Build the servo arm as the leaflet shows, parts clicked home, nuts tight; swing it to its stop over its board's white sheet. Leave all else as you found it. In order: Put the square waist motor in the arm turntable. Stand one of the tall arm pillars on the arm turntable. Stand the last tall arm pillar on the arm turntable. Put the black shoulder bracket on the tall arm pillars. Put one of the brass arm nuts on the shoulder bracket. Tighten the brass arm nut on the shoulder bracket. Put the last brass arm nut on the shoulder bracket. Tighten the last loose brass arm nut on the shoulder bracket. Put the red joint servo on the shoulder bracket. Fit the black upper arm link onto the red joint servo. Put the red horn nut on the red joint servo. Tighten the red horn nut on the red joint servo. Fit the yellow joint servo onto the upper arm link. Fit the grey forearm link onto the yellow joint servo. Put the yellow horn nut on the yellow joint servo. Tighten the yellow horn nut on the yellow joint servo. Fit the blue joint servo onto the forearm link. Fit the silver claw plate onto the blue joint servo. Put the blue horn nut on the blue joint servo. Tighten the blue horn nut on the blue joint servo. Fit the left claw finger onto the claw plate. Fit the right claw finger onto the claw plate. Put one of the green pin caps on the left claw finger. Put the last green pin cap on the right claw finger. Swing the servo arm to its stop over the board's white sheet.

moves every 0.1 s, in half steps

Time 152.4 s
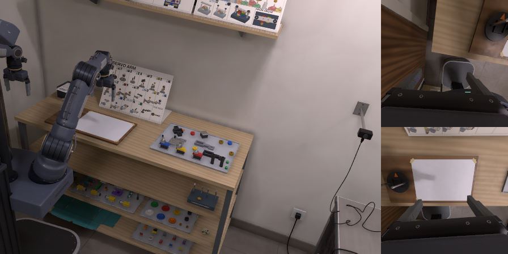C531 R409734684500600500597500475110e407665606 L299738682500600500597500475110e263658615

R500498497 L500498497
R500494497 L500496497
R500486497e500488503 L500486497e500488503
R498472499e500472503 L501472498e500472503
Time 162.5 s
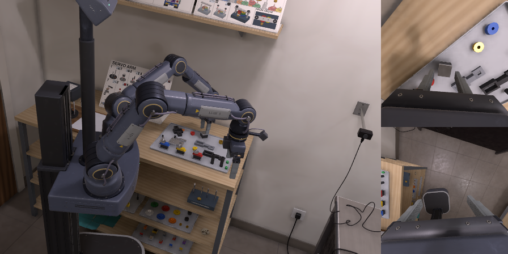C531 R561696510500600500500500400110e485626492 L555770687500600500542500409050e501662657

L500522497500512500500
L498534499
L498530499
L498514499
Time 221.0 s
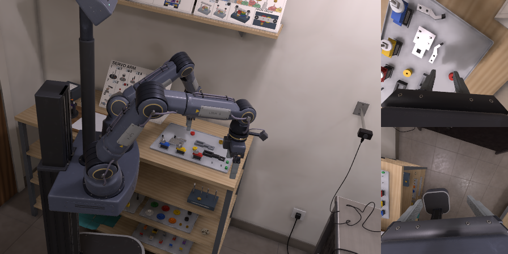C531 R561696510500600500500500400110e485626492 L533765682500600500494500600042e508651632

L607510486500520500500
L609510485500522500500
L607510486501522498500
L607510486501520498500
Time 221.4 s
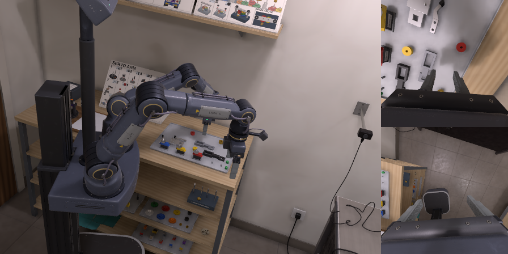C531 R561696510500600500500500400110e485626492 L557768679499600500510500599042e516662629

L605510485501520498500
L598512487500520497500
L583518490498516499500
L558522494500510500500
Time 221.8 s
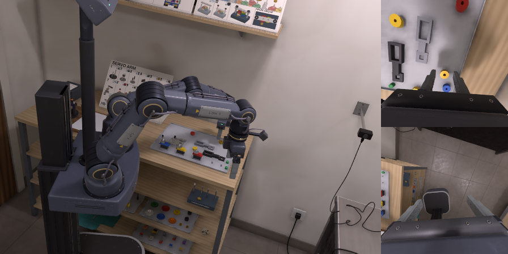C531 R561696510500600500500500400110e485626492 L577772676499600500523501597042e522678631

L528520496501506498500
L507512498
L497504500
L498500499
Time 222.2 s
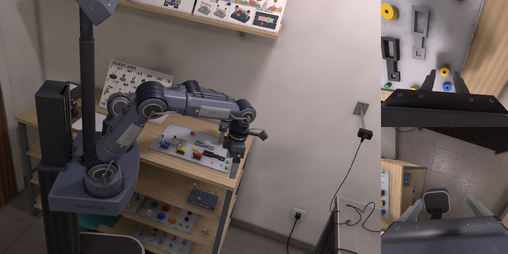C531 R561696510500600500500500400110e485626492 L579774676499600500525500597042e523683632

hold
hold
L500512500
L501526498
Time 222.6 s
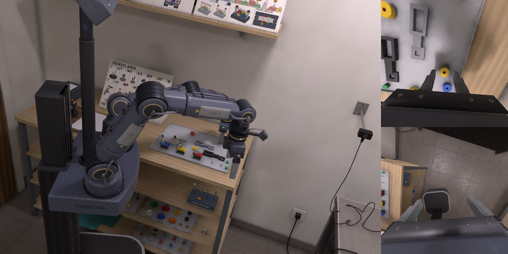C531 R561696510500600500500500400110e485626492 L579775676500600500525500597042e523684632

L500526497
L498514499
hold
hold
